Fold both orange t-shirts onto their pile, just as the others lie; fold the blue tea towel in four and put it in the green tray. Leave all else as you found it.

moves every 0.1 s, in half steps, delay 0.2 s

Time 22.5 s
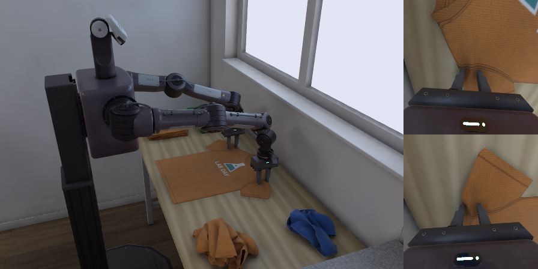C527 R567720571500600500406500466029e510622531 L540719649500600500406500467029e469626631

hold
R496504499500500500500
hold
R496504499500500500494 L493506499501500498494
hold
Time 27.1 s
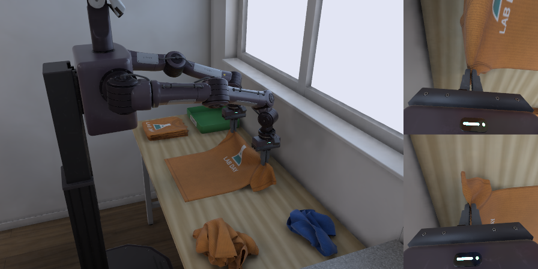C527 R567693571500600500406500467004e511595529 L541693649500600500406500467004e469599632

R493462496e495472512 L489462498e501470493
R493458496e494470513 L490458496e501468493
R493460496e495470514 L491458498e502470491
R494462498e495472514 L490462499e502472491
R494464498e494474516 L489464498e501474490
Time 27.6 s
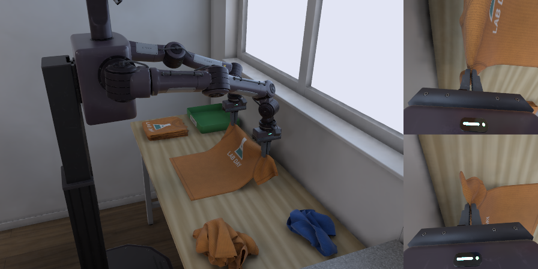C527 R567683571500600500406500467004e511585529 L540683649500600500406500467004e469589632

R495462496e494472516 L490462499e501472490
R493462496e494472513 L490460499e501470490
R493460496e494472513 L490458496e502470491
R493462496e494472513 L490460496e501470493
R494464495e494474513 L489464498e501474493
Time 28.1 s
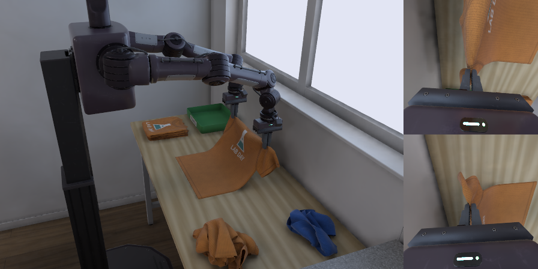C527 R568675572500600500406500467004e511577529 L541675649500600500406500467004e469581632

R494466495e492476515 L489466498e501476490
R493466496e493476517 L489466498e501476487
R491470498e490478520 L490470499e502478483
R493480496e491488519 L489480498e502488486
L490490496e501500490
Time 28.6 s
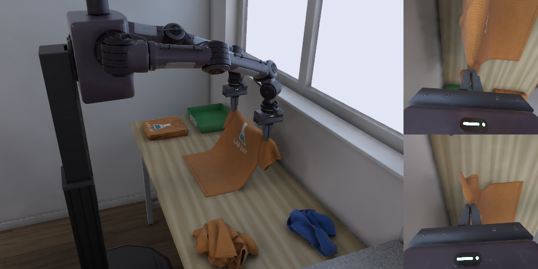C527 R567664571500600500406500467004e510566529 L541664649500600500406500467004e469570632

Le501506493
hold
hold
hold
hold
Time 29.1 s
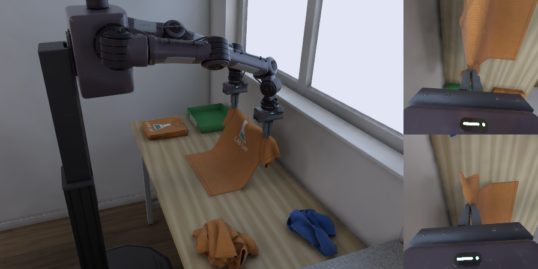C527 R568663571500600500406500467004e510565530 L541663649500600500406500467004e469569631

hold
hold
L489496498
hold
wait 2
R493496496
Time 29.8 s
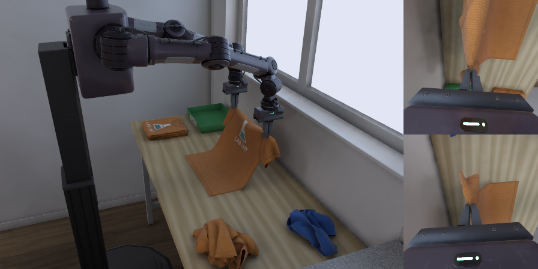C527 R567663571500600500406500467004e510565529 L541663649500600500406500467004e469568631

hold
R494492495500500497500 L487494499501500498500
R495476496502500494500 L489478501502500494500
R497456497505500488500 L492456501505500486500
R498434499507500480500 L495430503507500480500
R502418501510500474500 L499416504508500475500
R505414504511500472500 L503414500508502473500
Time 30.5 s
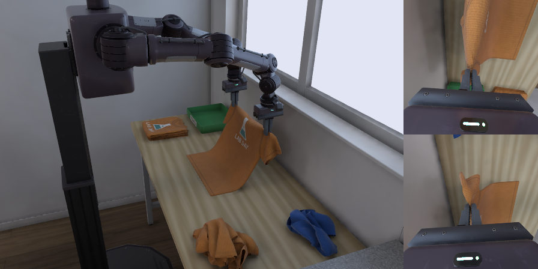C527 R568657571507600502406507467004e514557517 L541657650507600503406508467004e463559648

R509418505512500474500 L506418500509502471500
R514424505512500474500 L511424502511500472500
R516428503510500474500 L514428505510500474500
R516430506510500474500e494470471 L516430506510500474500
R515430508511500472500 L516430509511500472500
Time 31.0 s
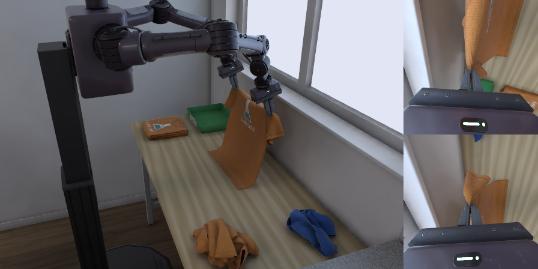C527 R571635573532594513411534469004e514546500 L543634651532594512411535469004e450547663

R517432507511500470500 L516432509512500471500
R520436507509500471500 L517436507512500471500
R522438509511500472500 L522438509511500472500
R522444509512500474500 L523444510510500474500e490486505
R519456506509500478500 L520456507509500478500
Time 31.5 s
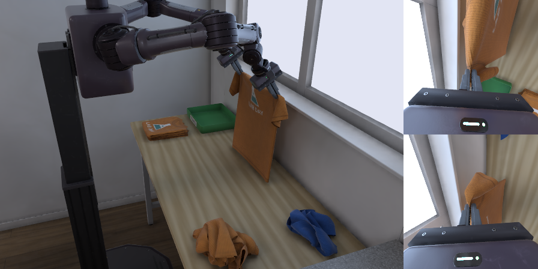C527 R577616575555581521424559473004e512541492 L549616653555580521424559474004e443542669

R513470503505500486500 L512470505506500484500
R506484502504500493500 L503484503
hold
hold
hold
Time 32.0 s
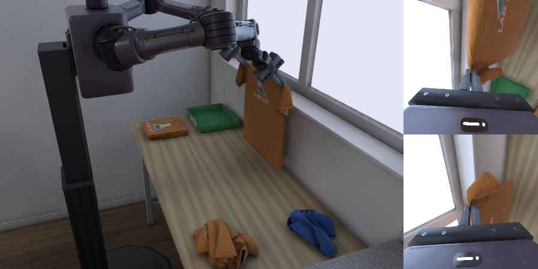C527 R581608577566571526433571478004e511540489 L553608655566571525433571478004e441540670

hold
hold
R500500500 L497498497
hold
L498500499
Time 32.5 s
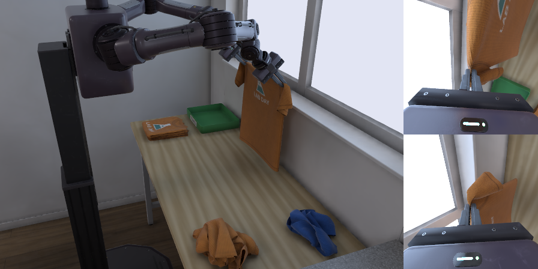C527 R581608577566571526433571478004e511540489 L553608655566571525433571478004e441540670

R498498499
hold
hold
hold
hold
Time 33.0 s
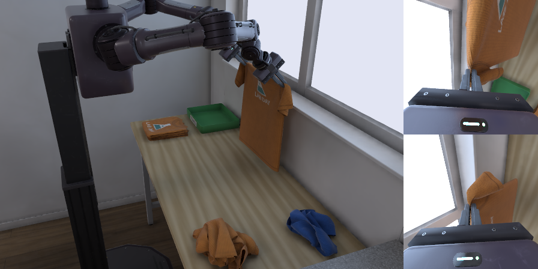C527 R581609577566571526433571477004e511540489 L553609655566571525433571478004e441540670

hold
hold
hold
hold
hold
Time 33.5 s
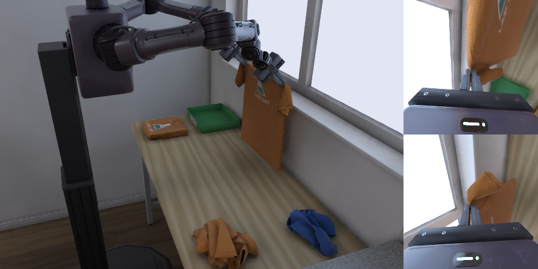C527 R581609577566571526433571478004e511540489 L553609655566571525433571478004e441540670

hold
hold
hold
hold
hold
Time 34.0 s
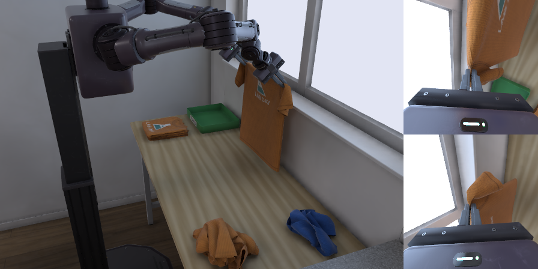C527 R581608577566571526433571478004e511540489 L553609655566571525433571478004e441540670

R497508500e504500514 L498508499
R496520499498500499500 L500520500
R497534497 L502534501501498498500
R497544497 L500542500
R493548496 L495546496
R486548495 L488548495
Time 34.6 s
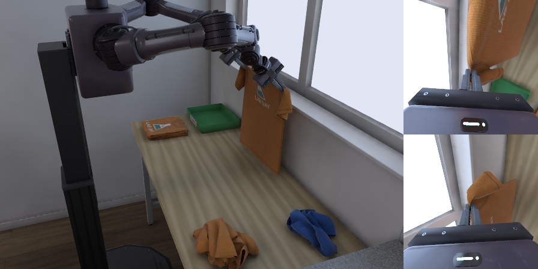C527 R581614577566571526433571477004e512541490 L554614655566570526433571477004e442543670

R474546490 L475546489
R465544485e501516496 L464546487e499516504
R459546483e501514496 L459548486
R458548481 L458548484
R456550483 L456548483
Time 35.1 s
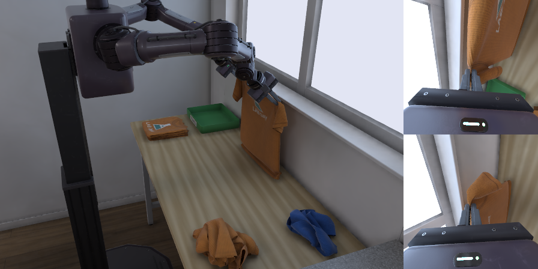C527 R575629574566571526433571477004e512547488 L547629652566570526433571477004e441549671

R455550482 L454550483
R451550480 L449550482
R446550479 L446550479
R445548478e500518494 L445550478e497516503
R443550477e501518496 L443550477
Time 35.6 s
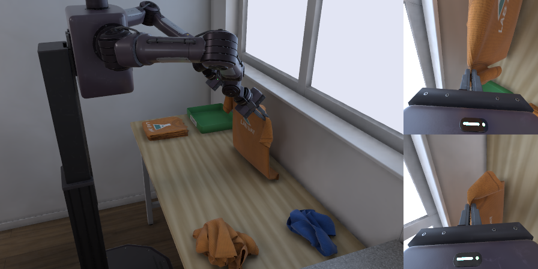C527 R562643569566571526433571477004e512553484 L535643647566570526433571477004e438555674

R443550477e499526492 L445548478
R443552477e496538483 L442552478
R443550477e492544482 L442552478e485538505
R440550477e490546481 L442550478e480544504
R440552477e487548481 L440552477e480546504
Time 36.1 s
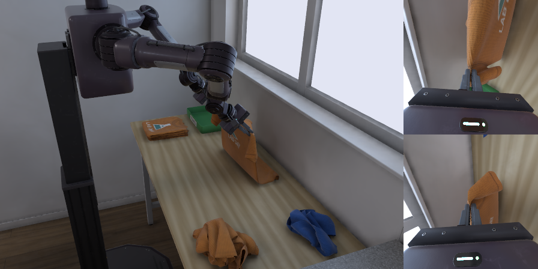C527 R548656564566571526433571477004e511559481 L521656642566570526433571477004e436558675

R442552478e486548482 L443552480e482546503
R445552478e486546488 L446552479500500500500e482548500
R446552479e487544494 L446552479e483546498
R449552479500500500500e487544499 L446554479500500500500e486546495
R448554478500500503500e486546501 L446556479499500502500e487548491
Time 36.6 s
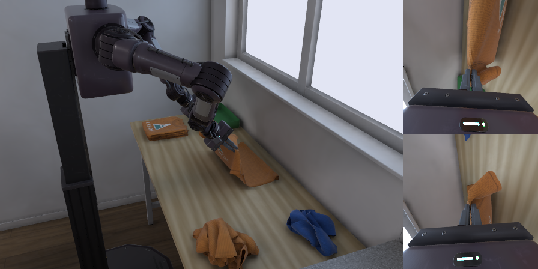C527 R532672557566571526433571477004e506574476 L505672635566571526433571477004e429573676

R446556479e483548504 L446556479e489548488
R446558479e483552507 L446556479e489550485
R445558478499500502500e478554507 L446558479502500501500e488552484
R445556478e473554503 L446558479500500503500e485552481
R448554481e469554502 L446556479e480552480
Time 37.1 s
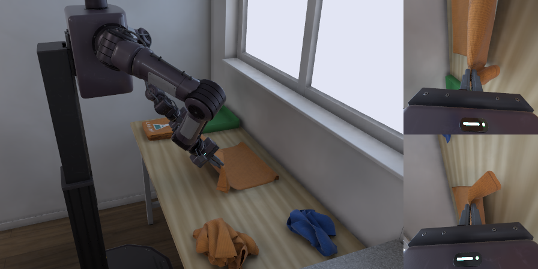C527 R519687552564572525432569477004e503584477 L492687630565572526432570477004e427584674

R449554479499500502500e466554499 L448554481499500502500e473554479
R449550479e461550495 L451550480e469550478
R451546480e458548493 L452546482499500502500e466548478
R452542482500500503500e455544490 L452542482e463544478
R456538483e457536489 L455538482499500502500e465540480
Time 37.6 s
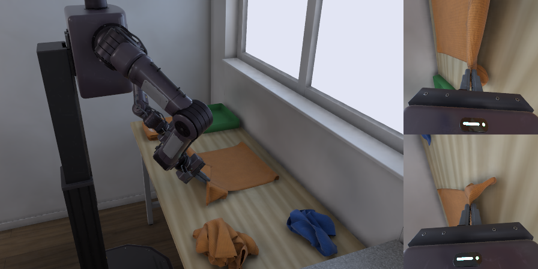C527 R504703546563574524430568476004e492602476 L477703624563574525430567476004e418601667

R459536483499500502500e467528495 L458534484e475530480
R459532483499500502500e479522506 L461532484500500503500
R461528484500500503500 L462530485
R464526487499500504500 L464526487500500503500
R471520488 L471520488
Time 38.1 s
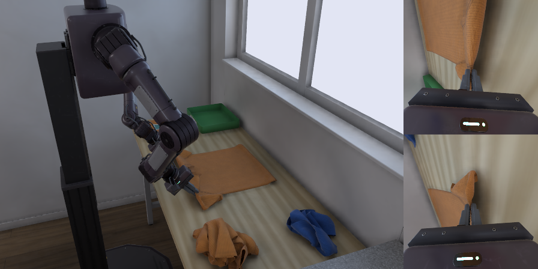C527 R494712542561575524429566475004e484609476 L467712620561575524429566476004e413608663

R478514491499500502500 L478512491499500502500
L488506495e487504499
R496500499 L496502499
hold
hold
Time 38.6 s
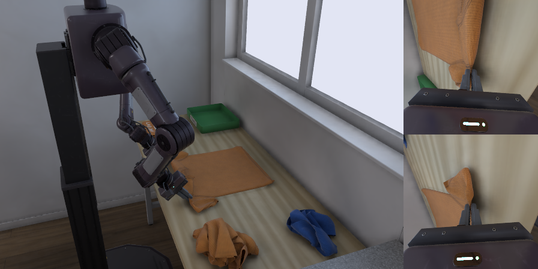C527 R488716540560577523428564475004e481612477 L461716618560576524428565475004e411611660

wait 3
R498498499500500500509 L497498500500500500509
R498498499500500500510 L497496500500500500510
R497498500500500500506 L497496500500500500506
R497496500500500500511 L494494500500500500511
R497496500e494502495
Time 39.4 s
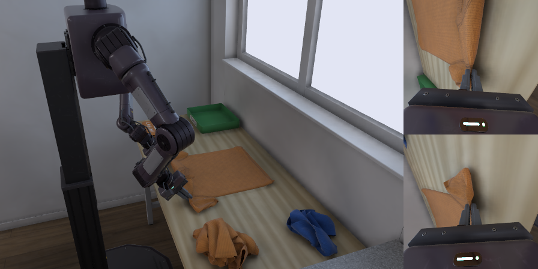C527 R488716540560577523427564475013e481611476 L461716618560576524428565475004e410611660

R497496500501502498513 L496496499502500501508
R494496500 L496496499
R496496499500500500506 L496496499500500500507
R494496498 L494496498
R493496496 L493496496499500502500
